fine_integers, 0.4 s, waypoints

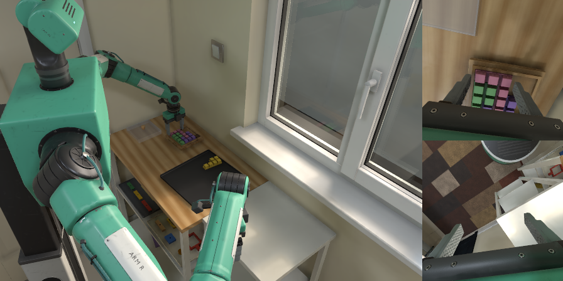R 440 -235 294, 0 0 -100, 0 100 0, 110. L 424 692 49, 0 -1 -100, 91 42 -1, 75. Base. Camera 232 -841 1129, 20 77 -60, 97 -25 0
43999,-23494,29369,25,-31399,69,11000,42398,69245,4851,-16870,-26491,105,7537,0,0,0

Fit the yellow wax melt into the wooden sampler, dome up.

44012,-23503,29357,24,-31399,81,11000,45951,62114,6613,-17393,-26187,24,10437,5,-10,-4
